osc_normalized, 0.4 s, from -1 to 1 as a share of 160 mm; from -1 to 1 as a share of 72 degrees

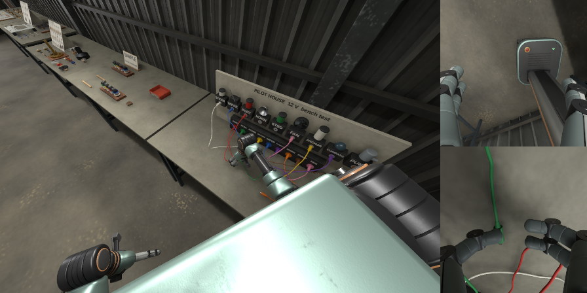R 473 -330 34, 13 -1 -99, 6 100 0, 26, tips 0 -22 130, 12 21 131, -12 21 130. L 232 247 131, 0 -1 -100, -9 -100 1, 126, tips 0 75 145, 12 -74 147, -12 -74 147. Base. Head -26 53. Camera 118 -32 799, 54 -26 -80, -44 -90 0

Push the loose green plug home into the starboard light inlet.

[0.110, -0.146, -0.124, 0.002, 0.004, -0.003, 0.59, 0.000, 0.000, 0.000, 0.000, 0.000, 0.000, 0.000, 0.000, 0.000, 0.000, 0.000, 0.000, 0.000, 0.000, 0.000, -1.00, 0.000, 0.000, 0.000, 0.000, 0.000, 0.000, 0.000, 0.000, 0.000, 0.000, 0.000, 0.000, 0.000, 0.000]
